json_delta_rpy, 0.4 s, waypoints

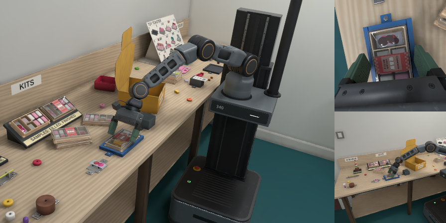R 683 -317 42, 58 -3 -82, -5 -100 1, 88. Base. Camera 1757 235 747, -85 -30 -43, -38 92 11

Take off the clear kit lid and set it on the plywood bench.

{"arm": {"position": {"x": 0.1, "y": -0.2, "z": -4.0}, "rotation": {"roll": 0.4, "pitch": -0.2, "yaw": 0.0}, "grip": 0.90}}
